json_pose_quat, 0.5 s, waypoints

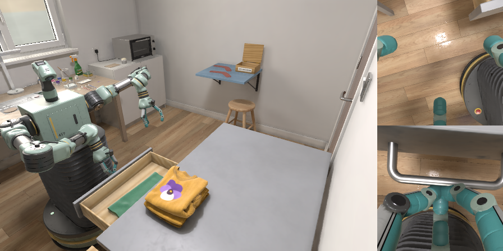R 421 11 703, 46 4 -88, -35 -91 -23, 0, tips 0 -5 146, 5 4 147, -5 4 147. L 407 337 851, 37 -9 -93, 23 -96 19, 103, tips 0 60 147, 51 -30 147, -51 -30 147. Base. Camera 1262 -464 1483, -51 70 -50, 81 58 -2
{"right": {"position": [0.421, 0.011, 0.703], "rotation": [0.072, -0.949, 0.204, -0.229], "gripper": 0.000, "thumb": [0.000, -0.005, 0.146], "index": [0.005, 0.004, 0.147], "middle": [-0.005, 0.004, 0.147]}, "left": {"position": [0.407, 0.337, 0.851], "rotation": [0.071, 0.973, 0.131, 0.178], "gripper": 0.103, "thumb": [0.000, 0.060, 0.147], "index": [0.051, -0.030, 0.147], "middle": [-0.051, -0.030, 0.147]}, "base": [0.000, 0.000, 0.000]}

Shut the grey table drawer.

{"right": {"position": [0.505, 0.011, 0.704], "rotation": [0.073, -0.952, 0.197, -0.220], "gripper": 0.036, "thumb": [0.000, 0.021, 0.129], "index": [-0.025, -0.014, 0.119], "middle": [0.025, -0.015, 0.119]}, "left": {"thumb": [0.000, 0.059, 0.147], "index": [0.052, -0.030, 0.147]}, "base": [0.000, -0.001, 0.000]}
